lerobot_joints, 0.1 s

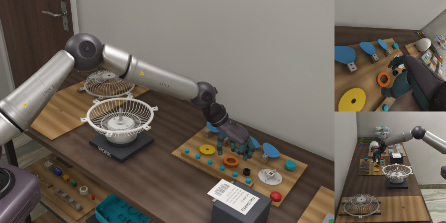R joints 31 62 -37 62 15 33 31, 484 -565 50, 0 0 -100, 12 -99 0, 62, tips 15 8 124, 24 85 126, 6 86 126, -10 40 66, -21 39 60. Torso joints 635. Base. Camera -455 -595 751, 83 22 -52, 28 -96 3
{"j1.pos": 31.2, "j2.pos": 61.6, "j3.pos": -36.5, "j4.pos": 61.5, "j5.pos": 15.1, "j6.pos": 32.6, "j7.pos": 30.8, "grip.pos": 65, "thumb_x.pos": 15.3, "thumb_y.pos": 7.8, "thumb_z.pos": 124.2, "index_x.pos": 24.0, "index_y.pos": 84.9, "index_z.pos": 125.7, "middle_x.pos": 6.2, "middle_y.pos": 85.6, "middle_z.pos": 125.6, "ring_x.pos": -9.9, "ring_y.pos": 39.8, "ring_z.pos": 66.5, "little_x.pos": -21.2, "little_y.pos": 39.5, "little_z.pos": 59.8, "t1.pos": 635.4, "forward.pos": 0.0, "left.pos": 0.0, "turn_left.pos": 0.0}

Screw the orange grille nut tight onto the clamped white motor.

{"j1.pos": 31.2, "j2.pos": 62.9, "j3.pos": -36.0, "j4.pos": 62.3, "j5.pos": 15.5, "j6.pos": 30.4, "j7.pos": 31.2, "grip.pos": 65, "thumb_x.pos": 15.4, "thumb_y.pos": 8.4, "thumb_z.pos": 124.2, "index_x.pos": 23.9, "index_y.pos": 84.9, "index_z.pos": 125.7, "middle_x.pos": 6.1, "middle_y.pos": 85.0, "middle_z.pos": 125.6, "ring_x.pos": -9.9, "ring_y.pos": 39.8, "ring_z.pos": 66.4, "little_x.pos": -21.0, "little_y.pos": 39.5, "little_z.pos": 60.0, "t1.pos": 635.4, "forward.pos": 0.0, "left.pos": 0.0, "turn_left.pos": 0.0}
